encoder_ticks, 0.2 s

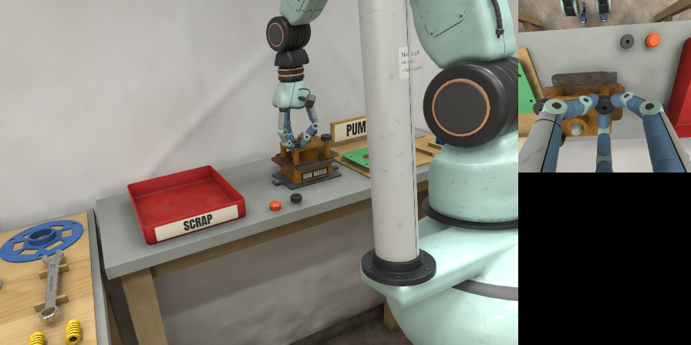R joints -13 13 119 -2 41 -42, 386 87 108, -1 0 -100, 56 83 -1, 19, tips 0 -18 146, 15 9 146, -15 7 146. Torso joints 280. Base. Camera -411 515 408, 86 -35 -38, -41 -91 -9
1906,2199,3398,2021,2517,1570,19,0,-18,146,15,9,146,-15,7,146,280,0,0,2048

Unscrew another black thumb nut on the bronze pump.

1908,2199,3394,2027,2523,1221,4,0,-1,136,-7,-5,131,9,-3,131,280,0,0,2048
